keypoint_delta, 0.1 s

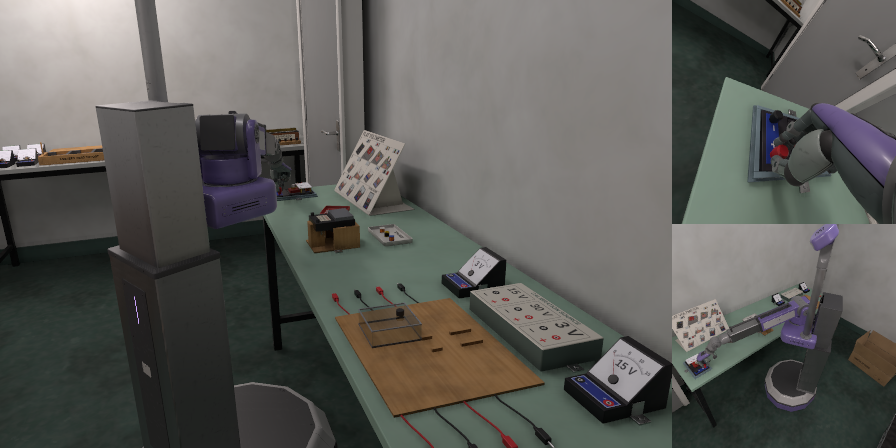R -267 558 2255, 0 100 -1, 23 1 97, 13, tips 16 34 121, 24 60 122, 6 62 123, -8 29 64, -17 31 57. Base. Camera 606, -1 31 95, 100 4 0

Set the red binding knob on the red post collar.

R498500499497501517508500484t501509497i499494499m499493498r500500499l501500501 B500500500
